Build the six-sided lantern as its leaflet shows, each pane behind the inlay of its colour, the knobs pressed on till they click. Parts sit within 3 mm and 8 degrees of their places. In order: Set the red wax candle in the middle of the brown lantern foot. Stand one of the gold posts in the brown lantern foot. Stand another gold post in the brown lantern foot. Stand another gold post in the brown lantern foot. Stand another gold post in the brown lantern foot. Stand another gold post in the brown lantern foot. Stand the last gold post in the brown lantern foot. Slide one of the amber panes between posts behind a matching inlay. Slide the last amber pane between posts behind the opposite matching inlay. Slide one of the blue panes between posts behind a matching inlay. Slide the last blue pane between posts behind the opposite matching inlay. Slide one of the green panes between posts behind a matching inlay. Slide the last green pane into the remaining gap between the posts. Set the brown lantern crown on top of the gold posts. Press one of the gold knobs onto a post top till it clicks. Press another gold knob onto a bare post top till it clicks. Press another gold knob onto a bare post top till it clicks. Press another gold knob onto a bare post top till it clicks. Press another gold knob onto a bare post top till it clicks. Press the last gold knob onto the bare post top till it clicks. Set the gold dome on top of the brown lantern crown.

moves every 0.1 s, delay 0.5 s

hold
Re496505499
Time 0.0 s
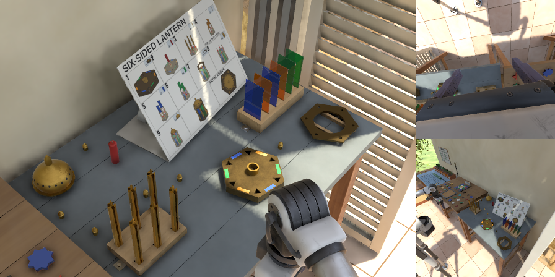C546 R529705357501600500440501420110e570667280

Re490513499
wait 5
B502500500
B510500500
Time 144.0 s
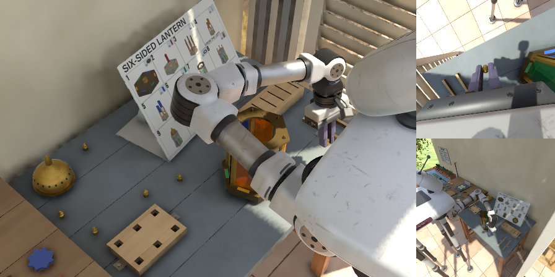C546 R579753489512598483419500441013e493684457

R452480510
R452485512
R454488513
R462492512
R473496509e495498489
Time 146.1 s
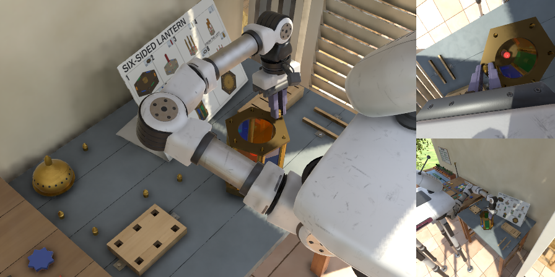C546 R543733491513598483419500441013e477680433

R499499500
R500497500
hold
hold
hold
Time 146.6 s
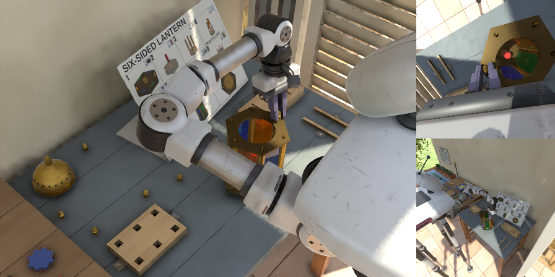C546 R543733491513598482419500441013e477680434

R500500500
R500501500500500500519
hold
hold
hold
hold
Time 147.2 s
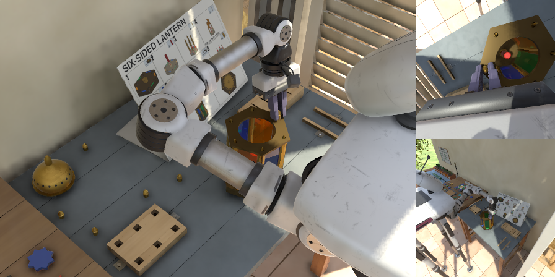C546 R543733491513598483419500441013e477680433

hold
hold
hold
R499488500
R498477501
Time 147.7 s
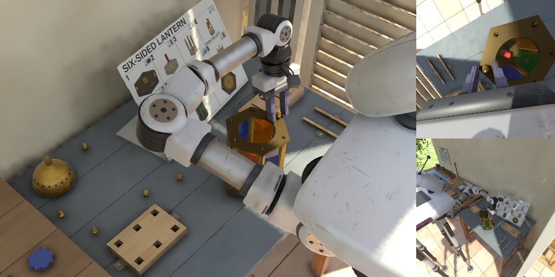C546 R543733491513598483419500441032e477680433

R491474506501500501500
R482480510501500501500
R469491515502500501500
R459503517503500502500
R453513514503500502500
R451520509503500503500e490509484
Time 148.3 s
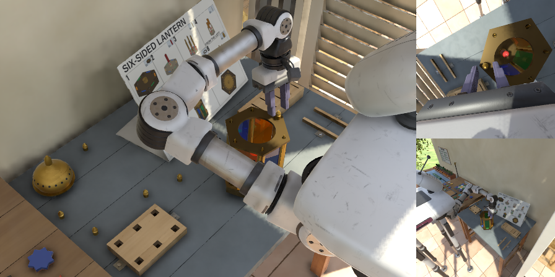C546 R541726492512598483419500441032e478677433

R452525503503500503500
R455528498503500502500
R457531493503500502500
R459533488503500503500
R462534483503500503500
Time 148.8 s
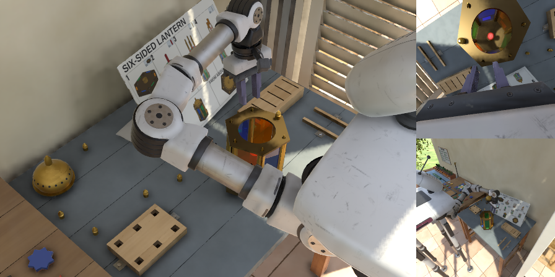C546 R517729499509599488419500441032e474680427

R465535480503500502500
R468537478503500502500
R471538477503500502500
R475539476503500503500
R480539477503500503500
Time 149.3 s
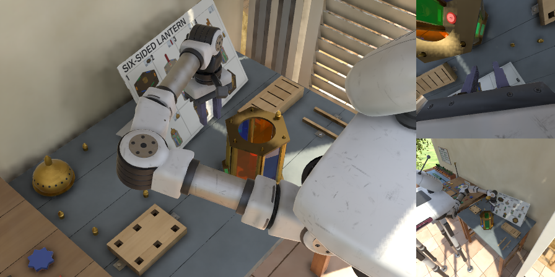C546 R497745494505600493419500441032e468689413

R487534484
R494526491501500501500
R498514497
hold
hold
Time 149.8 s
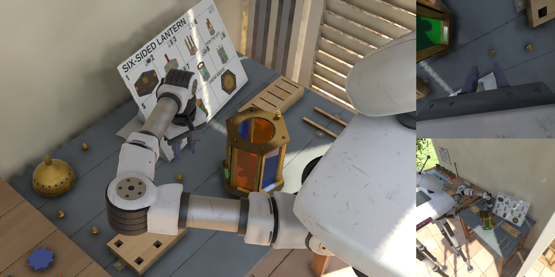C546 R482767481501600499419500441032e465699395

R500500500
R500501500
R500509500
R500517500
R500518500
R500514500
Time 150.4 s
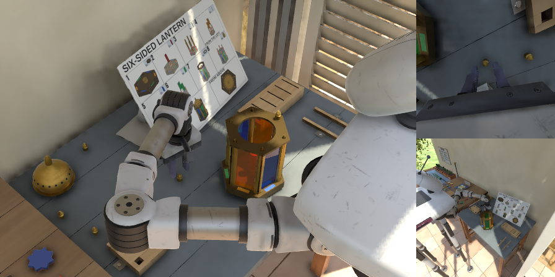C546 R482772479501600499419500441032e465702392

R500508500
hold
hold
R500500500501500500468
hold
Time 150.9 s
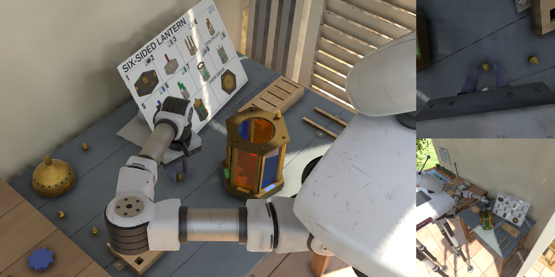C546 R482779479501600499419500441032e465706393

R500500500500500500500
hold
hold
hold
hold
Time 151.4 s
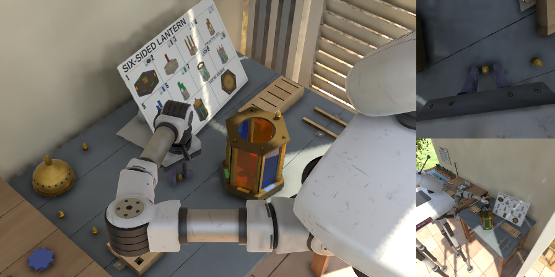C546 R482780479501600500419501441032e465706392

hold
R501486499
R502471497
R507458492
R513452487
R518451484
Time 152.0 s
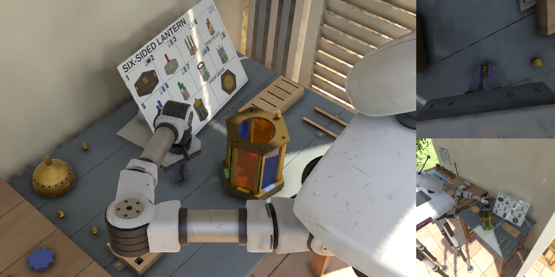C546 R482780479501600500419500441012e465706392

R522452483
R526453485
R530455487
R533457490
R536459494
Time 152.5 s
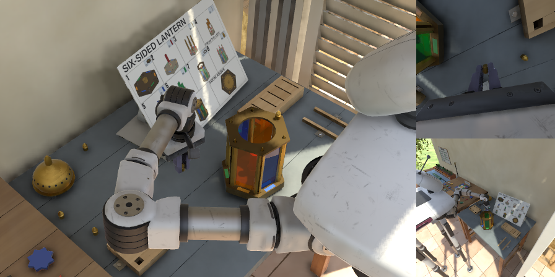C546 R487759475500600500419500441012e465694387

R539465500
R538473504
R529489506
R519502506
R509505504
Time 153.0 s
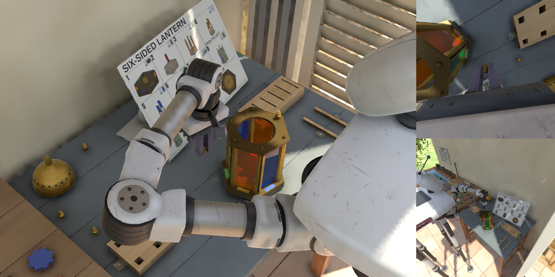C546 R501737469500600500419500441012e468681386

hold
hold
R500500500
R500501500
R500502500
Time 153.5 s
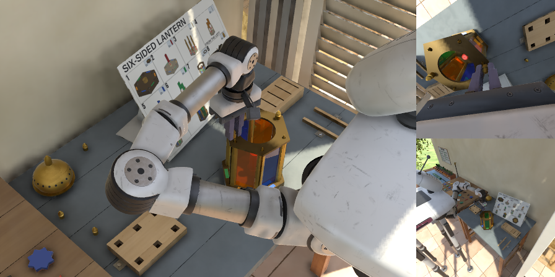C546 R516729471500600500419500441012e469676395

R500504501
R500506501
R500508500
R500508500
R500508500
R500507500
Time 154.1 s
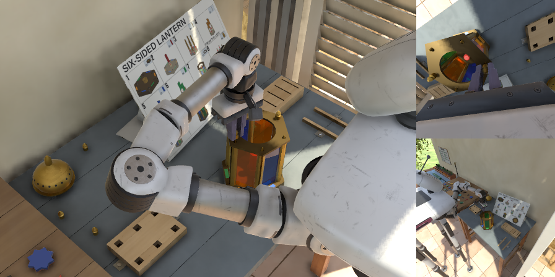C546 R516730471501600500419500441012e469676395

R500507500
R500505500
R500503500
R500500500
R500498500
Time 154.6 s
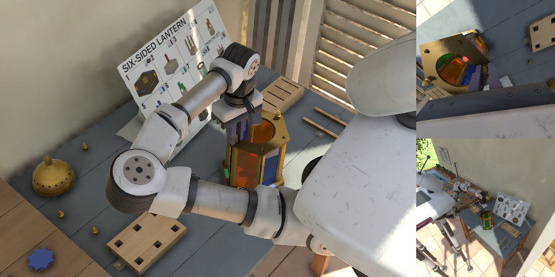C546 R516733471501600500419500441012e468678395

hold
hold
R500498500
hold
hold
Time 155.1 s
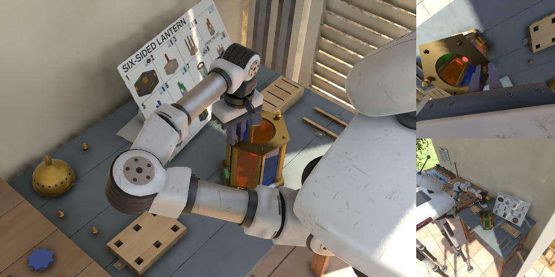C546 R516733471501600500419500441012e468678395

R500500500
R500501500500500500519
R500501500
hold
hold
hold
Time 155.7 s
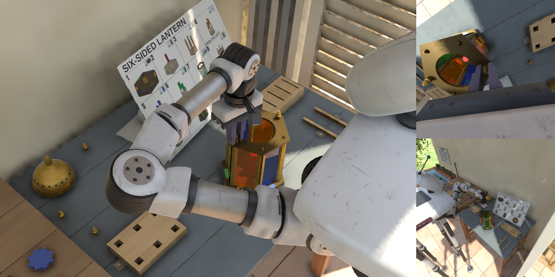C546 R516733471501600500419500441012e468678395

hold
hold
hold
R500488500
R498477500
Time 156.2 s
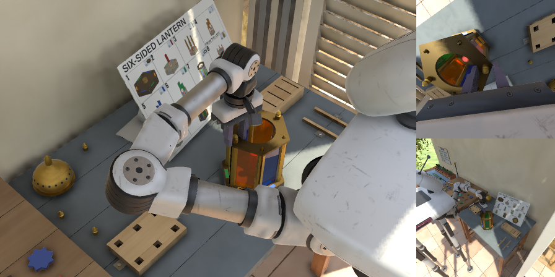C546 R516734471501600500419500441031e468678395

R492475499
R483482498
R471496497
R461511497
R456523497
R455529497
R457532496
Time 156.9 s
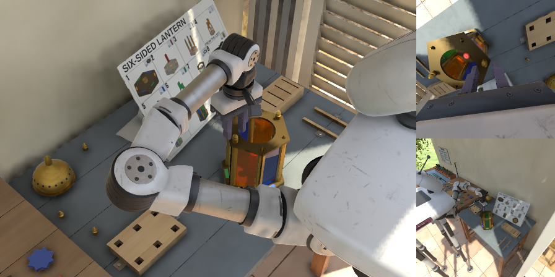C546 R513725471500600500419500441031e469675393

R458534496
R460536497
R461538497
R463539497
R464540497
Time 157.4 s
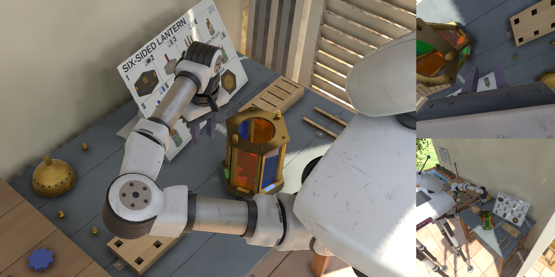C546 R492734469501600500419501441031e467685383

R467541498
R471541498
R479534498
R488525499
R495513500
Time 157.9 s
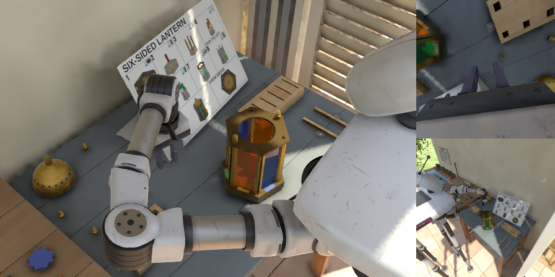C546 R470757467501600500419501441031e466697378

R499505500
hold
hold
R501508500
R501517500
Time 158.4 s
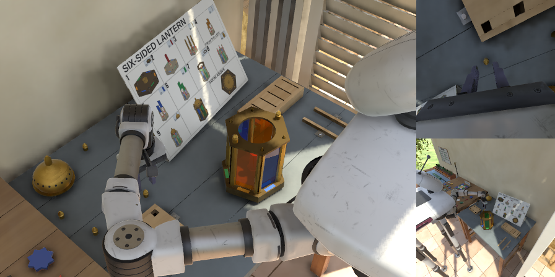C546 R460772466501600500419501441031e466705377

R501519500
R500515500
R500508500
hold
hold
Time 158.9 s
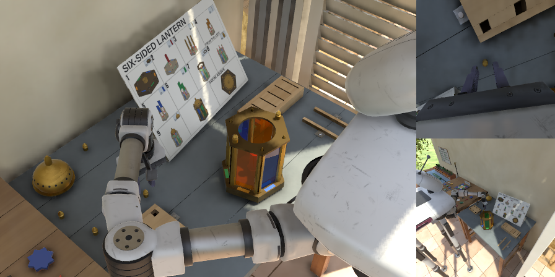C546 R460776466501600500419501441031e466707377

R500500500500500500468
hold
hold
hold
hold
hold
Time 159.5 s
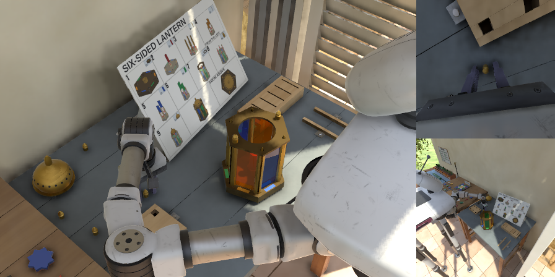C546 R460780466501600500419501441031e466709377

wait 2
R503486501
R507472503
R516462506
R526459510
R533458513e498483513
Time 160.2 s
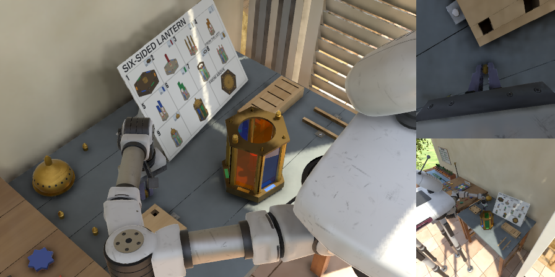C546 R460780466501600500419501441012e466709377

R536459514e499483517
R537461515
R538463515
R539463516
R540465516
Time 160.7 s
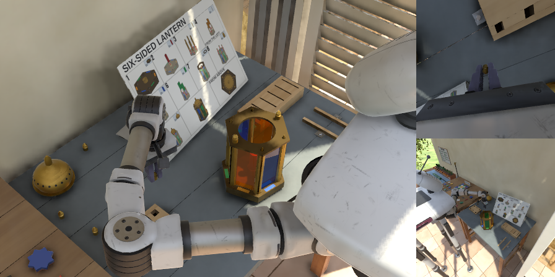C546 R472758471500600500419500441012e466699381

R541466517
R542468517
R542473517
R540478516
R531491512
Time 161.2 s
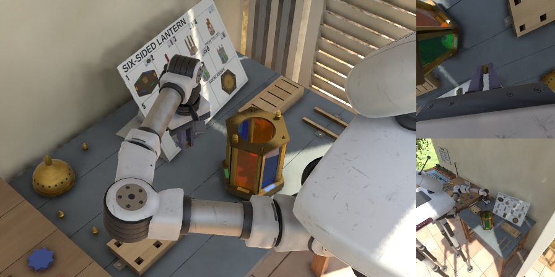C546 R491741479500600500419500441012e466688393

R520501508
R510505503
R503502501
hold
hold
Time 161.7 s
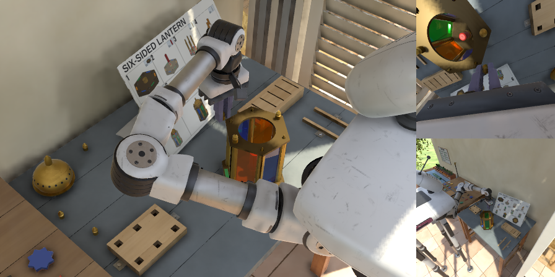C546 R512729487500600499419500441012e469679409

R500502500
R500505500
R500507500
R500508501
R499508500
R499508500
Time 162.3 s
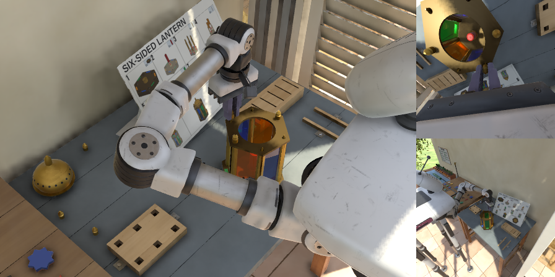C546 R514729488501600500419500441012e469680411

R500507500
R500507500
R500505500
R499503501
R499500501
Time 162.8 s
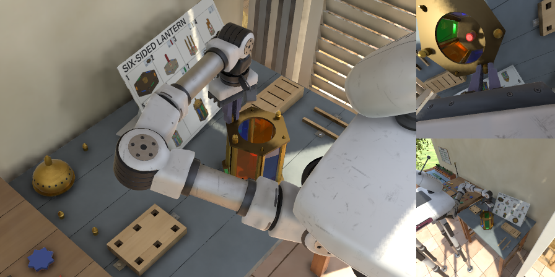C546 R514733488501600500419500441012e469681411

R500498500
R500498500
hold
hold
R500496500
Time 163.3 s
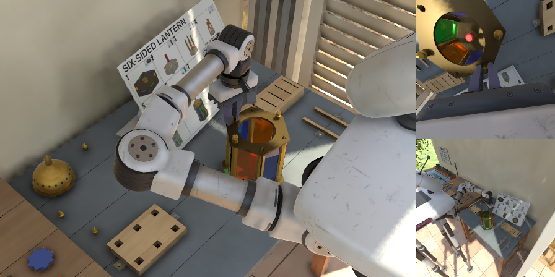C546 R514734488501600499419500441012e469681411

R500495500
R500495500
hold
hold
R500501500
R500504500500500500520
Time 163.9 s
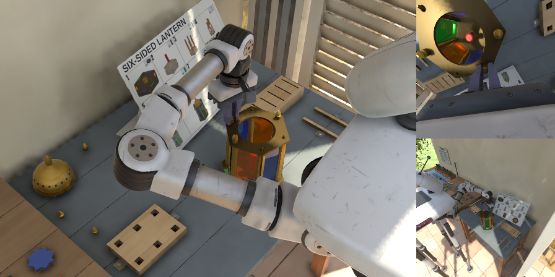C546 R514733488501600500419500441012e469681411

R500503500
R500501500
hold
hold
hold
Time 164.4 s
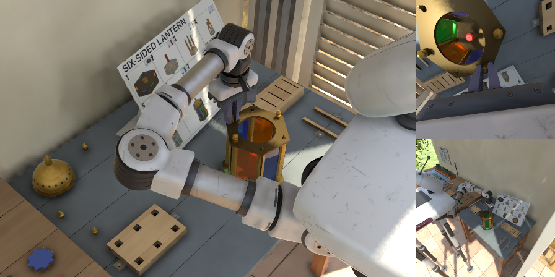C546 R514734488500600500419500441012e469681411

hold
hold
R499487500
R497475499500499500500
R489475493500497500500
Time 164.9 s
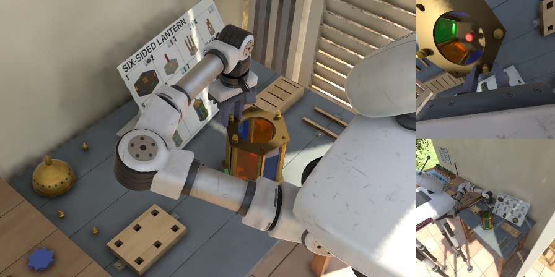C546 R514734488500600500419500441032e469681411

R478483486500495500500
R464495479500494500500
R456505474500493500500
R453513471500493500500
R453518471499493500500
R454521472499492500500
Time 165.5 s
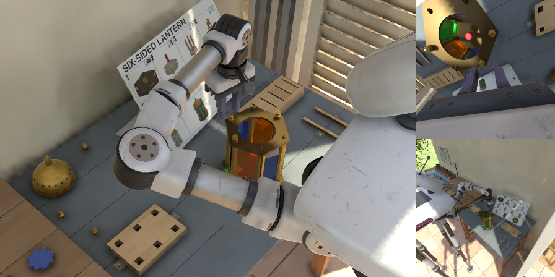C546 R509725485500600500422500438032e469678406

R455522473500492500500
R455524473500492501500
R455525473500492501500
R456526473500493500500
R457527474500493500500
